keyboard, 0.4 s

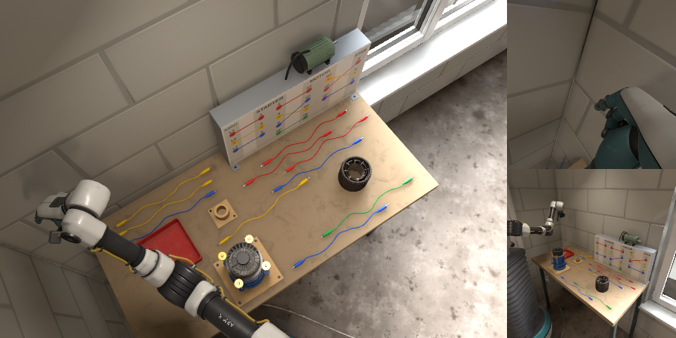R -550 1022 274, -24 93 -26, -91 -12 39, 72, tips 15 -12 123, 15 106 124, 6 44 75, -10 40 67, -21 39 60. Base. Camera 1418, -4 92 39, 100 5 0

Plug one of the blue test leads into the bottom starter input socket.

> d1 f2 s1 e1 x2 thumb 0 3 1 index 0 -3 1
